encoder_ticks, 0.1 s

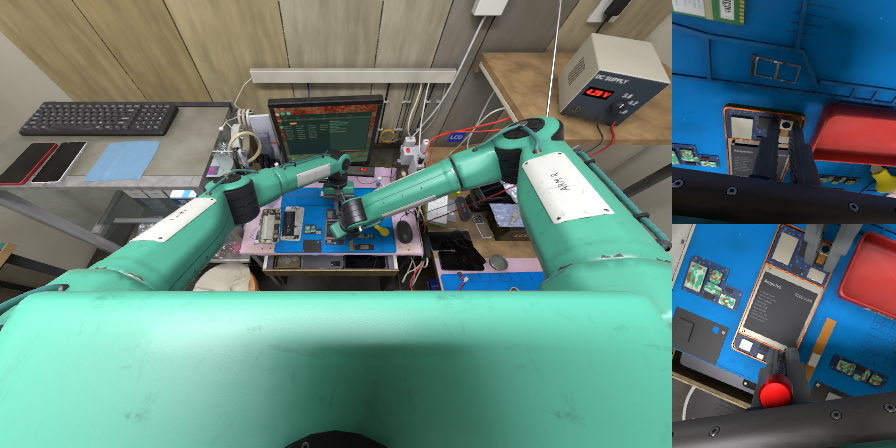R joints 79 18 -124 103 -130 50 -107, 489 -23 55, 22 15 -96, 54 -84 -1, 6. L joints 60 0 -87 43 84 -82 -139, 603 -17 22, -34 -7 -94, 0 -100 7, 11. Torso joints 742. Base. Head 0 60. Camera 122 0 765, 50 0 -87, 0 -100 0
2946,2256,632,3219,571,2621,826,6,2730,2050,1059,2533,3000,1115,467,11,742,0,0,2048,2047,2732

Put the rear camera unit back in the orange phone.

2944,2255,630,3215,574,2619,823,0,2730,2047,1058,2525,2998,1116,463,7,741,0,0,2048,2047,2732
